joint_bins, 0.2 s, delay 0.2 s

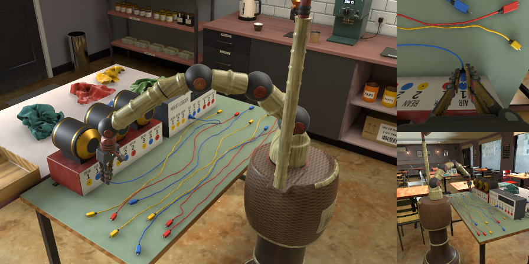R joints -41 46 24 55 -9 46 41, 646 502 75, 18 1 -98, -10 100 -1, 13. Torso joints 307. Base. Camera -507 1333 1135, 53 -68 -51, -78 -62 1

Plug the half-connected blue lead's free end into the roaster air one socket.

128 128 128 128 128 128 128 0 128 128 128 128
